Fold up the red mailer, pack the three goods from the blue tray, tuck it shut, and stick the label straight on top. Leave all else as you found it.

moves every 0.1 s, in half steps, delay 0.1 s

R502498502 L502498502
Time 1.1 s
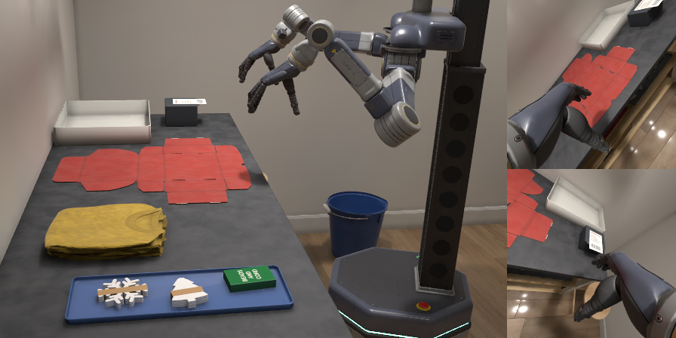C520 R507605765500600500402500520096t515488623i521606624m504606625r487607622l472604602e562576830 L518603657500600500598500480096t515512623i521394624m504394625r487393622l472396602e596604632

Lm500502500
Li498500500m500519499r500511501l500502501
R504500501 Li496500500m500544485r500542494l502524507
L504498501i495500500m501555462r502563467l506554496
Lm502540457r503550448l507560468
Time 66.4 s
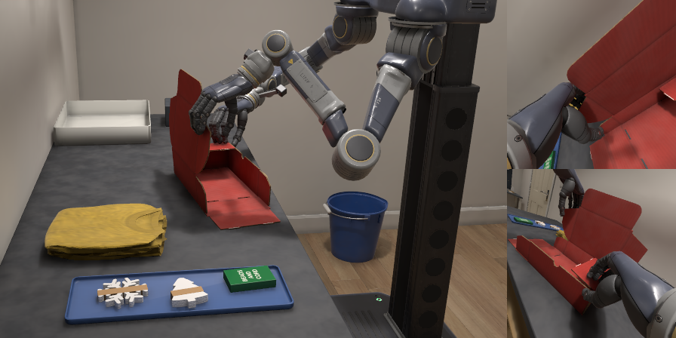C520 R488626656487585449436454439024t516528624i520566625m504570625r487570623l472564609e548593767 L480600594483598495594517531052t515487625i521420625m504420625r487419621l472418610e559604564

Re528542481
Rt499499500r501492498
Rm500499500
hold
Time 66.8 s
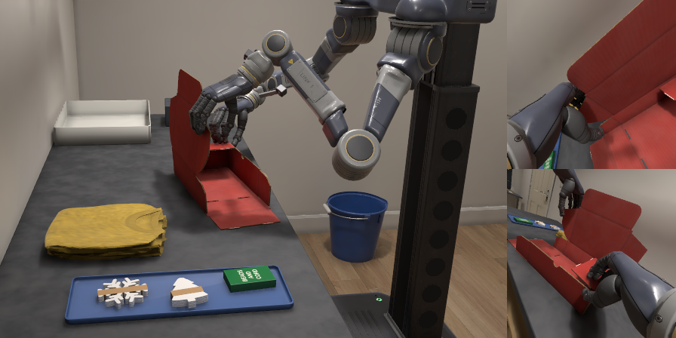C520 R488626656487585449436454439026t515527624i520566625m504569625r487570623l472564609e552598764 L480600594483598495594517531052t515487625i521420625m504420625r487419621l472418610e559604564

hold
R504502503
R504498503i501501500 Li499501500
R502498500t500497500i501504500m500502500r500498499l500505501
Rt500491500i500510500m500507500r500508499l500512501
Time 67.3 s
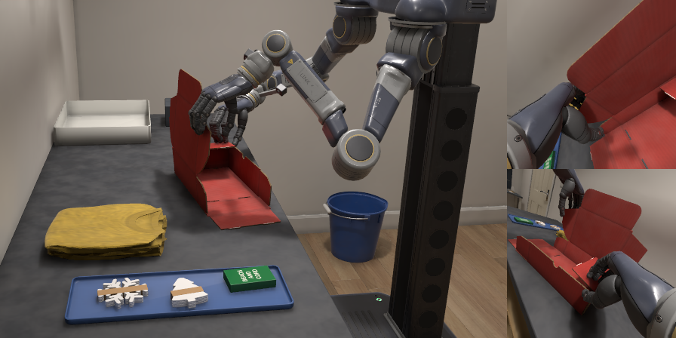C520 R488625656488585449435454439026t515526624i521567625m504569625r487567623l472564609e552598764 L480600594483598495594517531052t515487625i521420625m504420625r487419621l472418610e559604564

Rt500488500i500512500m500511501r500508499l499515500 Li500501500
Rt499490500i500510500m500510501r500511500l501512499
Ri500505500m500508501r500508500l501507499
Rt500498500m500505500
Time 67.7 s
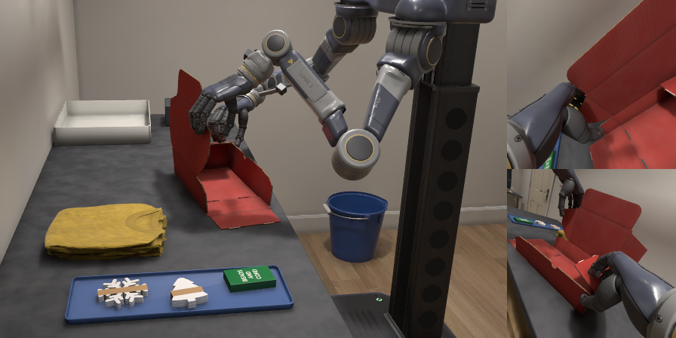C520 R488625656488585449435455439050t515514624i521579625m504579625r487577622l472580609e552598764 L480600594483599495594517531052t515487625i520420625m504420625r487419621l472418610e559604564

Li501501500
Rl500501500
R503502496500502500500m500499500
R503506494m500498500
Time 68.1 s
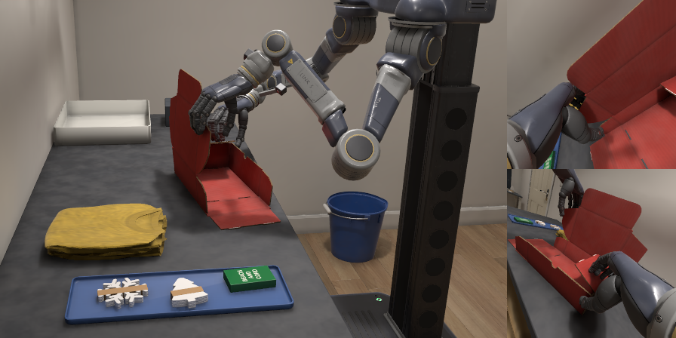C520 R488625656488585449435455439053t515513624i521580625m504583625r487581622l473583609e552599764 L480600594483599495594517531052t515487625i521420626m504420625r487419621l472418610e559604564

R503508492500504500500
R503508492m501498500 Li500500499
Rm501498501
Rm501498501
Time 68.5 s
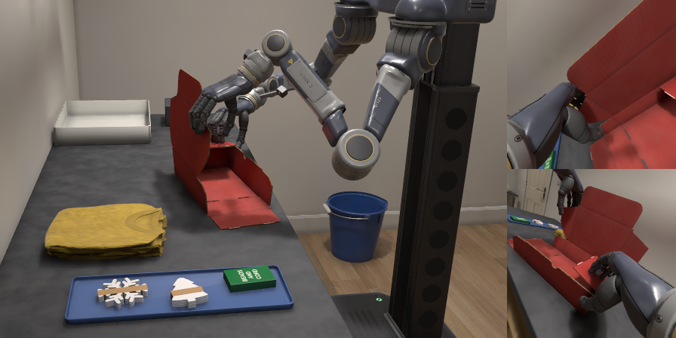C520 R488626655487585449434454441053t515513624i521580625m504582625r487581622l473583609e554602762 L480600594484599495594517531052t515487625i521420625m504420625r487419621l472418610e559604564

Rm500498501
Rm500498501 Li500501501
hold
Rm500498500
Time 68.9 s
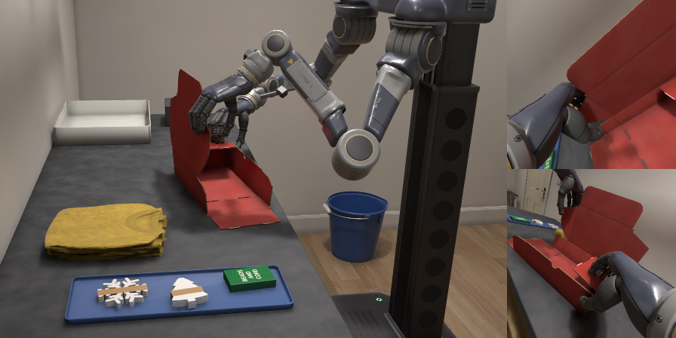C520 R488626655487585449434454441052t515513624i521580625m504581626r487581622l473583609e554602761 L480600594484599495594517531052t515487625i521420625m504420625r487419621l472418610e559604564

Rm500497500
R502504498502500498500
R502504498505498497500t500501500i500499500r500499500
R501506496510496492500m500498500l500499500
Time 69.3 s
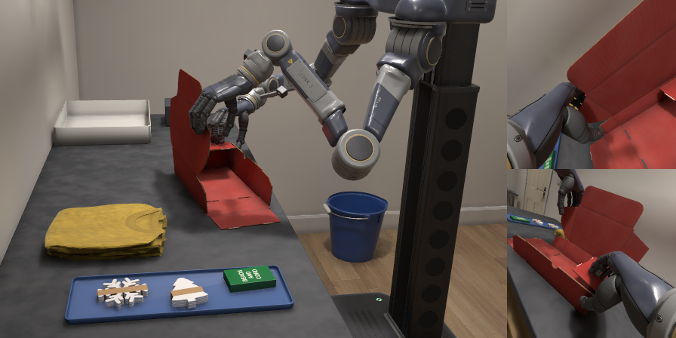C520 R488627654487586450433455440052t515513624i521580625m504580626r487581622l473583609e553602761 L480600594483599495594517531052t515487625i521420626m504420625r487419621l472418610e559604564

R499510496514492488500t500499500i500501500m501499499r500501500l500501500 L500498498
R499512496518486493500l500501500 L499498496498498500500
R499514496517478497500t500499500i500501500 L497500491
R499516496516474499500t500498500i500502500m500503500r500502501l500501500 L496500489500498500500
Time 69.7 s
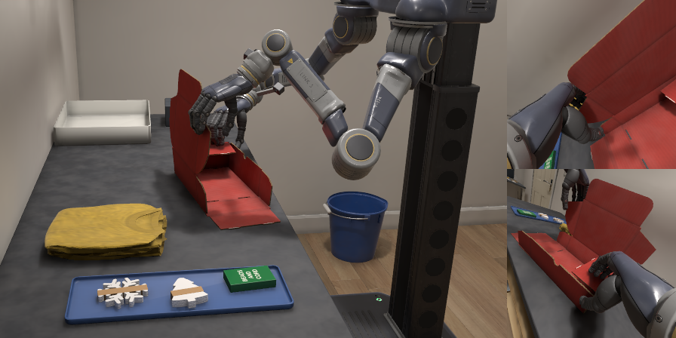C520 R488627654493590457436463433052t515513624i521580625m504579625r488582621l472584609e546598762 L480600594484598495593517531052t515487625i521420626m504420625r487419621l472418610e559603564

R498516498518472501500t500499500i500501500m499502500r500500501 L494500487500496500500i500499500
R498516500518472501500t500497500i500503500m499504500r500502501l500502500 L494500487500496500500
R496514499518472503500t500499500i500501500m500501500r499499501l500501500 L494498489
R494512499518470503500t500497500i500503500m500503500r499502501l500502500 L496498489500498500500
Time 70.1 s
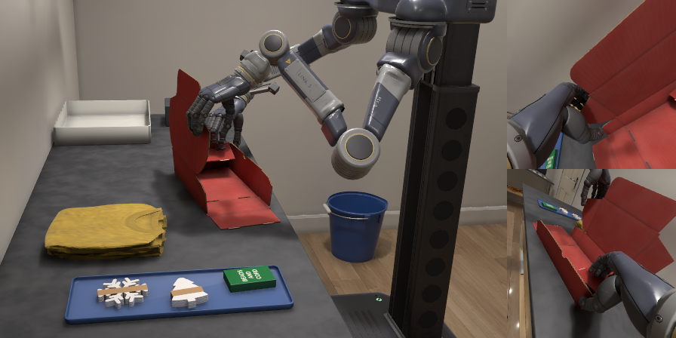C520 R487629654498595467451471418055t515512624i521582625m504582625r488585621l472585609e535587762 L479600591484599494593517533052t515487625i521420626m504420625r487419621l472418610e559603564

R494512501520470504500t500499500i500501500m500501500r499499501 L496498489500496500500
R494512501520470504500t500497500i500503500m500503500r499501500l501501500 L497500485
R494510501518468503500t500499500i500501500m500501500r499498500l500501500e462478473 L499500482502498502500
R490510498515466505500e465484469 L511500461508498503500
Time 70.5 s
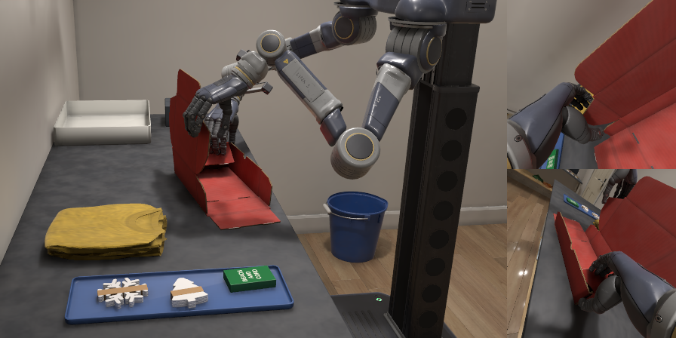C520 R486632655501598482476483405061t515509624i521585625m504585625r488589622l473587609e524580757 L477600588484599494592517535052t515487625i521420626m504420625r487419621l472418610e560603563

R488512498511466504500t500501500i500499500m500500501r499500500l500499500e469494468 L528498436513498504500
R491514496508468503500t500504500i500498500m500499500r500499500l500494500 L539502430515502505500
R491512496508470503500t501508500i500496500m500498500 L545510439515508505500t500499500i500501500m500501500r500501500
R490510498508474503500 L553522467510518500500t500496500i500502500l500501500e568528506
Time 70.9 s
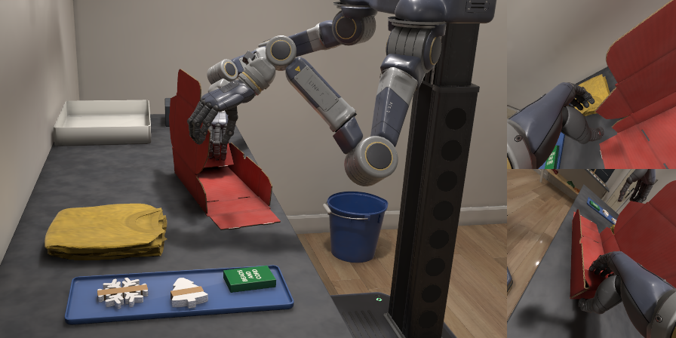C520 R483635654501599490501490401059t515511624i521584625m504586625r487588622l472583609e519580750 L483601575481598504592516536052t515487625i521420626m504420625r487419621l472418610e573609562

R492510501506478501500 L561534499505530495500t501491499i500505500m500502500r500502500l500502500e565528514
R493510503504482501500t500502500 L566542518503538492500t500496500i500502500r500502500
R493510503504484501500r500499500 L567544524502538490500t500501500
R495510503504486501500t500504499i500496500m500495500l500497500 L547544531497540491500
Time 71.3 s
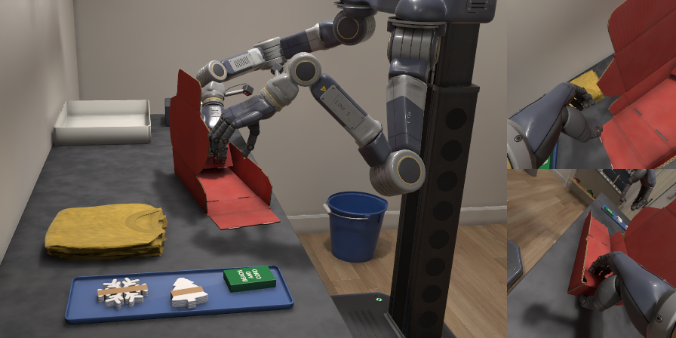C520 R481637654501600493517493402051t516517624i521581625m504585625r487587622l472582609e516580745 L497609575486598512598512515044t515481624i521423626m504422625r487421621l472419610e587616567

R495510503504486501500m500495500l500496500 L515546541495542495500
R495510503506488501500t500504500i500495500m500495500r500499500l500496500 L493546550492542497500
R495510503506488501500t500503500i500496500m500496500l500497500 L482544554492542497500t500501500
R497510504506488503500t500503500i500496500m500496500l500497500 L480544555492544499500
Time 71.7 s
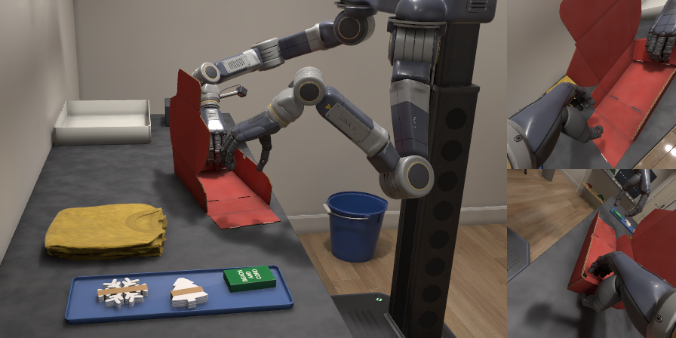C520 R480639655501600497527497404043t516521624i521578625m504580625r487586622l472578609e513579742 L499619585494599511598508482046t515484624i521422626m504422625r487422621l472419610e588618571

R497508504504490503500t500504500i500496500r500499500l500497500 L480546555492546499500e482490489
R497508504504492501500i500496500m500497500l500497500 L479548559490548498500e475488483
R499508504502494500500t500503500i500496500m500497500l500497500 L476552565490550500500e464486485
R499506504500496500500t500505499i500495499m500496500r500499500l500497500 L476554565490550500500
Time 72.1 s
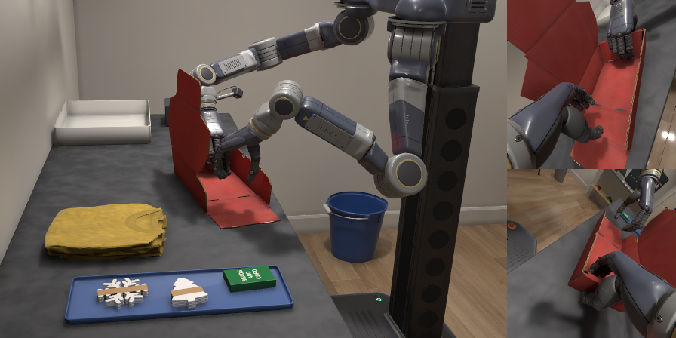C520 R479641656500600500535500406037t516523624i521574625m504576625r487585622l472574609e512579740 L495630597499600505585504448047t515484624i521422626m504422625r487422621l472419610e582615568

R499504506500496500500t500507499i500495499m500496500l500497500 L479552559492546499500
R499502504t500507499i500495499r500499500 L486544542494532499500
R499500504498500500500t500507498i500494499m500497499r500498500l500498500 L495532517498514502500
R501498504t500508498i500493499m500496499l500498500 L502522502
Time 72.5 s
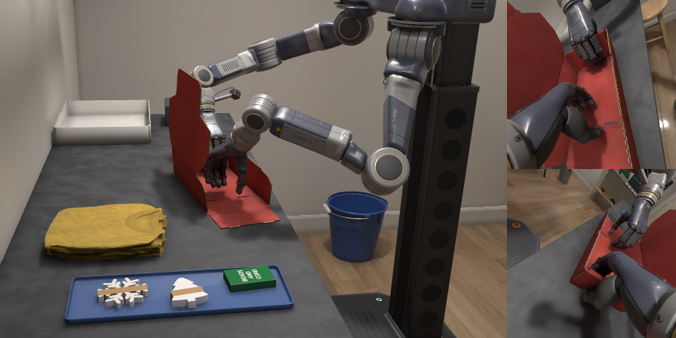C520 R478642656500600500537500407028t516528623i521571625m504572625r487584622l472571609e512580739 L490641608501600500566499425047t515484624i521422626m504422625r487422621l472419610e576614568

R501498504498500500500t500508498m500496499r500498500 L504514499
Rt500508498i499493499m500496500r500498500 L504510499
Rt500509498i499492499r500498500l501498500
Rt501511497i500491498m500495499r500498500
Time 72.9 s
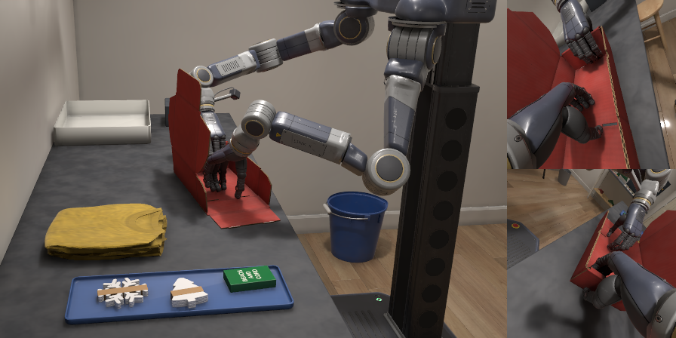C520 R478642657501600498537498407024t516530623i521569625m504570625r487582622l472569609e513580740 L490642608499600500566501425047t515484624i521422626m504422625r487422621l472419610e577614568

R500500500498500500500t501513497i500490498m500495499r500497500l500498500
R500500500494500499500t501514496m500494499 L502510498
R500498502492500497500t501515495i499489497r500497499l500499500
R500498502492500497500t501517495i499488497m500494498r500497499l500498500e502502502
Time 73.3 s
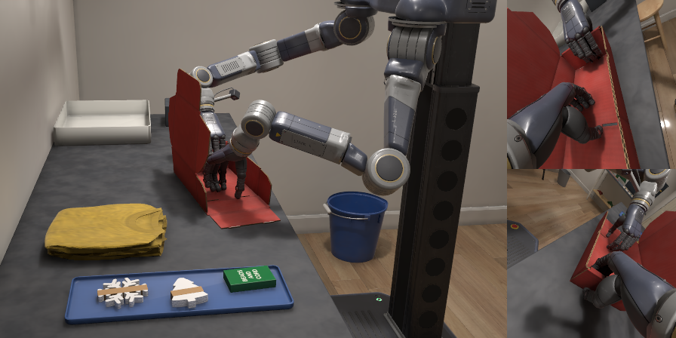C520 R478642657502600496537495407022t516531623i521568625m504569625r487579622l472567609e514582740 L490642608499600500566501425047t515484624i521422625m504422625r487422621l472419610e577614568

R500498500492500497500t501517495i500487497m500493498r500497500
R500498500491500496500t502518494m500493497 Li499499500
R502498498491500496500t502519493i500487496m500492497r500497500l500499500
R502498498491500496500t502520493i499487496r500497500l500498500
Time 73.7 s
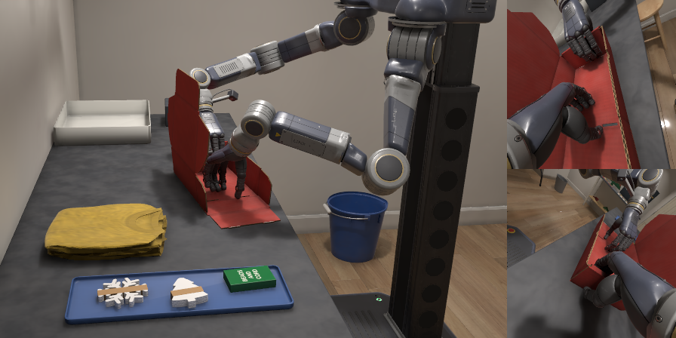C520 R478642657504599490536489407018t516533623i521566625m504567625r488576621l472565609e514582741 L490642608499600500566501425047t515484624i521423625m504422625r487422621l472419610e576614568

R502498498491500496500t502521492i499487496r500497500
R503496496491500496500t502522491r500497500
R503496496491500496500t502523491i500488496m501494498r500497499l501498500 Lt501500501i500498500
R503496494491500496500t502523491i500488496r500496499
